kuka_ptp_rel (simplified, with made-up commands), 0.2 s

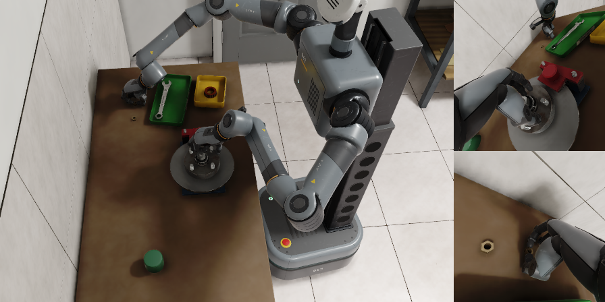R joints 79 56 -111 59 -108 40 -102, 681 -373 -2, -1 -1 -100, 79 -61 0, 5, tips 18 30 107, 25 58 108, 6 45 64, -14 43 56. L joints 54 57 -72 134 34 -68 65, 465 14 125, -1 0 -100, -87 49 1, 53, tips 17 -11 124, 27 -82 125, 6 -78 124, -13 -40 67. Torso joints 628. Base. Camera 637 985 1426, -14 -58 -80, -97 23 1

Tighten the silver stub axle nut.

R: PTP_REL {A1 0.05, A2 0.33, A3 -0.06, A4 0.36, A5 -0.11, A6 -0.14, A7 0.15}
R: GRIP(0.0)
L: PTP_REL {A1 0.19, A2 -0.11, A3 0.21, A4 -0.68, A5 0.44, A6 0.26, A7 -0.54}
L: GRIP(55.7)
L: SET_middle({middle_x 0.0, middle_y -2.4, middle_z 0.1})
